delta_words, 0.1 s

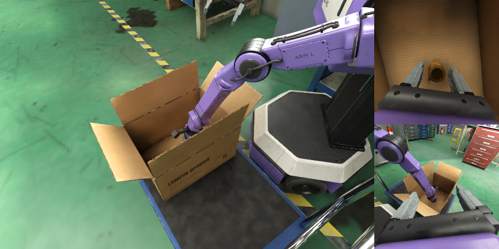R 89 361 755, -46 39 -80, -88 -31 36, 94. L -65 848 514, -30 95 -9, -24 1 97, 62. Camera 1057, -6 79 61, 100 7 0

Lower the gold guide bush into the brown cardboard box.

R right 0 L down 1 tipaway 0 open 7
